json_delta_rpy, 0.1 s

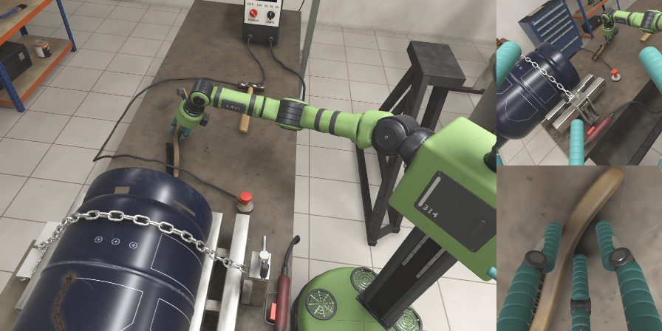R 357 -800 907, 19 -39 -90, -93 -35 -5, 36. L 336 83 1383, 9 -99 -7, -99 -9 8, 102. Camera 776 39 1765, -45 -50 -74, -78 62 6

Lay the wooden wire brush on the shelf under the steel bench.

{"right": {"position": {"x": 0.1, "y": -0.4, "z": -1.0}, "rotation": {"roll": 0.0, "pitch": -0.1, "yaw": -0.1}, "grip": 0.19}}
